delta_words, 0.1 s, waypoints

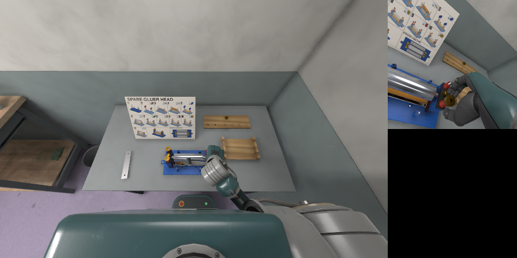R 77 632 200, 1 100 0, 21 0 98, 30, tips 15 23 125, 24 68 126, 6 68 126, -10 41 61, -22 40 56. Base. Head 0 60. Camera 796, 0 86 51, 100 0 0

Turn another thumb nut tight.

R left 2 ccw 53 open 6t500497500i500504500m500503500r500500503l500500502 B500500500 E496499
